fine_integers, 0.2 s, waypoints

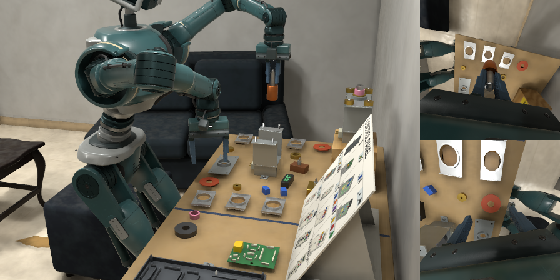R 315 -147 87, 1 0 -100, -93 -36 -1, 82. L 438 222 234, -1 1 -100, 100 -2 -1, 18. Base. Camera 686 -1379 649, -27 89 -37, 96 28 -3
31508,-14686,8665,-25899,17674,-43,8212,43807,22228,23429,-22345,-21963,-10,1841,0,0,0

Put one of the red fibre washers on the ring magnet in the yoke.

31229,-14938,5833,-25926,17640,-55,8212,43805,22190,23486,-22345,-21961,-14,0,-5,-4,0
